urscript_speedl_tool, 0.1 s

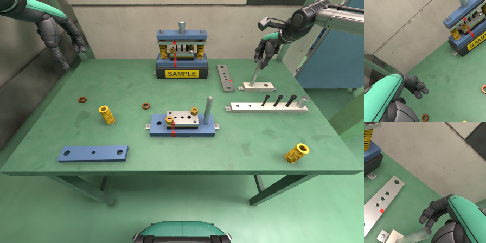R 315 332 563, 0 100 0, 1 0 100, 32, tips 15 23 124, 24 70 125, 6 70 125, -10 40 66, -22 39 59. L -286 205 381, -1 100 -1, 0 -1 -100, 71, tips 15 -4 124, 24 -89 125, 6 -89 125, -10 -40 66, -21 -39 59. Base. Head 0 44. Camera 465, 0 78 62, 100 0 0

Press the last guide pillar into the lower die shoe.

speedl(in_tool([-0.002, 0.002, 0.006, 0.00, 0.00, 0.00]), a=5) # right
rq_move(169) # right
set_thumb([0.000, 0.000, 0.000]) # right
set_index([0.000, 0.000, 0.000]) # right
set_middle([0.000, 0.000, 0.000]) # right
set_ring([0.000, 0.000, 0.000]) # right
set_little([0.000, 0.000, 0.000]) # right
speedl(in_tool([0.000, 0.000, 0.000, 0.00, 0.00, 0.00]), a=5) # left
rq_move(68) # left
set_thumb([0.000, 0.000, 0.000]) # left
set_index([0.000, 0.000, 0.000]) # left
set_middle([0.000, 0.000, 0.000]) # left
set_ring([0.000, 0.000, 0.000]) # left
set_little([0.000, 0.000, 0.000]) # left
set_base([0.000, 0.000, 0.00])
set_head([0.00, 0.00])
